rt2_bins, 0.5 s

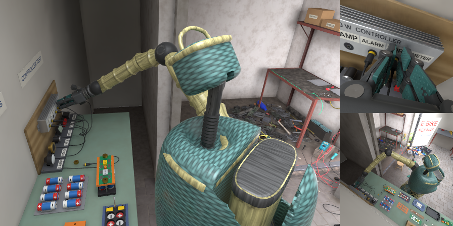R 1034 -55 205, 60 70 -40, 76 -65 0, 13. Base. Camera -210 544 896, 52 -69 -50, -78 -62 4

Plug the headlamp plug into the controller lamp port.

0 129 129 128 128 128 128 182 128 128 128
